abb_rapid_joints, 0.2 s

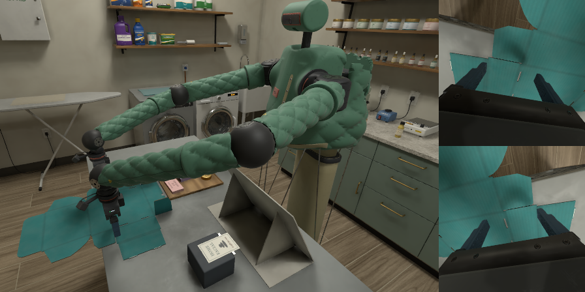R joints 78 10 -92 48 87 -77 25, 1009 -5 53, -3 7 -100, 23 -97 -7, 100. L joints 88 36 -111 73 98 -65 48, 939 280 53, 1 -6 -100, 23 -97 6, 100. Torso joints 797. Base. Camera 782 1048 715, -26 -86 -44, -96 28 3
T_ROB_R: MoveAbsJ [77.8,9.9,-91.9,47.9,87.4,-77.3,24.7], vmax, fine, tool0;
T_ROB_R: g_MoveTo 100.0;
T_ROB_L: MoveAbsJ [87.7,36.2,-110.9,72.7,97.7,-65.3,48.1], vmax, fine, tool0;
T_ROB_L: g_MoveTo 99.6;
Set_torso [797.0];
Set_base [0.0,0.0,0.0];

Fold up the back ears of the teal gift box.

T_ROB_R: MoveAbsJ [76.9,5.3,-91.6,38.0,87.1,-76.2,19.5], vmax, fine, tool0;
T_ROB_L: MoveAbsJ [85.9,34.1,-110.3,66.8,98.4,-64.9,44.5], vmax, fine, tool0;
